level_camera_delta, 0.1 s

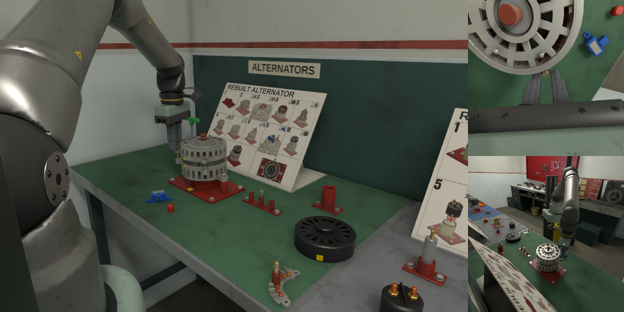R -172 278 918, 0 100 0, -41 0 -91, 15. Base. Camera 404, 0 32 95, 100 1 0

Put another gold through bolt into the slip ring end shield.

R500500497500444500500 B500500500
